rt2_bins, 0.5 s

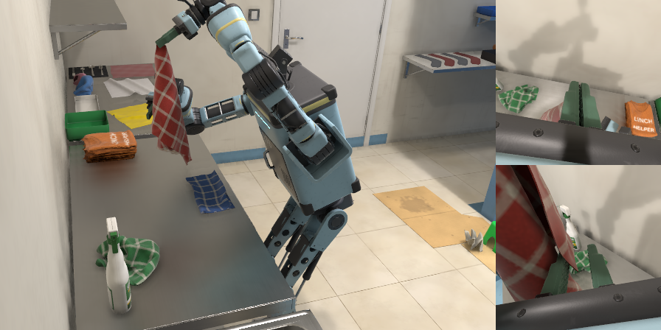R 548 14 1247, 46 87 -18, 88 -47 0, 26. L 521 53 1504, 82 1 -57, 1 -100 0, 2. Base. Camera 737 1601 1887, -28 -84 -46, -95 30 3

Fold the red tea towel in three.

0 128 128 128 128 128 128 255 128 128 128 128 128 128 246 128 128 128
